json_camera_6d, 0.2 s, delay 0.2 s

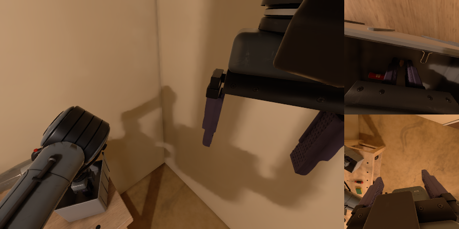R 99 38 178, 0 81 58, 92 23 -32, 94. L -386 354 661, -3 82 57, -28 -55 78, 22. Base. Camera 1577, 0 -81 -58
{"right": {"position": [0.099, 0.038, 0.178], "rotation": [0.394, -0.536, 0.747, 0.919, 0.230, -0.320], "gripper": 0.094}, "left": {"position": [-0.386, 0.354, 0.661], "rotation": [-0.959, 0.139, -0.246, -0.281, -0.554, 0.783], "gripper": 0.022}, "base": [0.000, 0.000, 0.000]}

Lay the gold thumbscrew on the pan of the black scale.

{"right": {"position": [0.099, 0.038, 0.178], "rotation": [0.395, -0.536, 0.747, 0.919, 0.231, -0.320], "gripper": 0.094}, "left": {"position": [-0.385, 0.361, 0.666], "rotation": [-0.959, 0.139, -0.246, -0.282, -0.556, 0.782], "gripper": 0.022}, "base": [0.000, 0.000, 0.000]}
